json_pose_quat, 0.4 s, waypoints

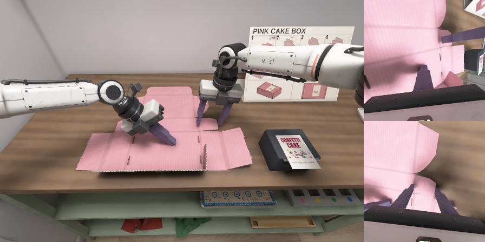R 590 -103 884, 0 13 -99, 1 -99 -13, 71. L 504 35 877, 2 -58 -81, 1 -81 58, 0. Base. Head 0 46. Camera 150 0 1342, 70 0 -72, 0 -100 0
{"right": {"position": [0.590, -0.103, 0.884], "rotation": [0.066, -0.998, -0.005, -0.001], "gripper": 0.071}, "left": {"position": [0.504, 0.035, 0.877], "rotation": [0.306, 0.952, 0.008, 0.008], "gripper": 0.000}, "base": [0.000, 0.000, 0.000], "head": [0.000, 0.801]}

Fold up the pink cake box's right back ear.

{"right": {"position": [0.590, -0.082, 0.928], "rotation": [0.191, -0.982, -0.006, 0.001], "gripper": 0.065}, "left": {"position": [0.502, 0.036, 0.869], "rotation": [0.301, 0.954, 0.008, 0.004]}}
